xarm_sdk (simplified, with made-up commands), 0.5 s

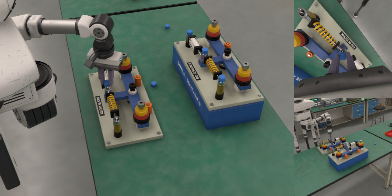R 524 153 928, 0 0 -100, -71 70 0, 21. Base. Camera 118 -864 1837, 36 65 -67, 87 -49 -1
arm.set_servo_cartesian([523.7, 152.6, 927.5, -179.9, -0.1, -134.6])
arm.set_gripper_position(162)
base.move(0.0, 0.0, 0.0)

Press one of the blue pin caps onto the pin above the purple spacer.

arm.set_servo_cartesian([524.6, 152.7, 919.7, -179.9, 0.0, -134.6])
arm.set_gripper_position(3)
base.move(0.2, 0.1, 0.0)
